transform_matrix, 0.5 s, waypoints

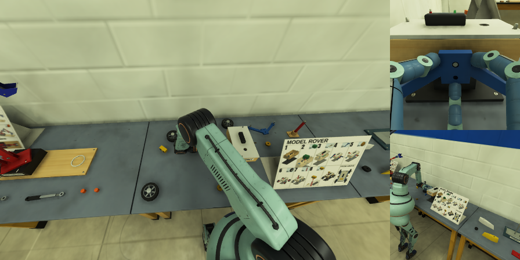R 436 7 118, -2 -100 -1, -87 2 -50, 43, tips 0 -29 146, 26 15 146, -25 14 146. Base. Camera 43 205 767, 62 -4 -78, -7 -100 0
matrix: -0.500 -0.866 -0.023 0.436 0.004 0.024 -1.000 0.007 0.866 -0.500 -0.008 0.118; gripper: 0.043; thumb: 0.000 -0.029 0.146; index: 0.026 0.015 0.146; middle: -0.025 0.014 0.146
base: 0.000 0.000 0.000

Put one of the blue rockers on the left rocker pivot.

matrix: -0.500 -0.866 -0.023 0.436 0.004 0.024 -1.000 -0.010 0.866 -0.500 -0.009 0.119; gripper: 0.029; thumb: 0.000 -0.021 0.144; index: 0.016 0.010 0.143; middle: -0.017 0.010 0.143
